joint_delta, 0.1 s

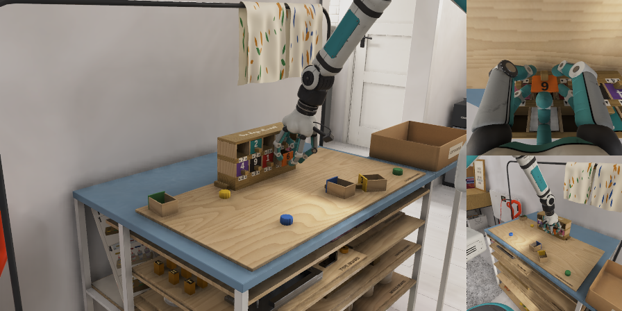R joints 16 41 102 5 17 -45, 655 -163 82, 32 -7 -94, 87 42 27, 42, tips 0 -35 147, 33 -11 147, 20 24 148, 12 -17 93, -28 -10 147. Torso joints 655. Base. Camera 83 1043 487, 51 -80 -30, -84 -54 1

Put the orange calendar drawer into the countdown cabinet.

R500505496507484492485i500500499m487489494r500500500l515508493 B500500500
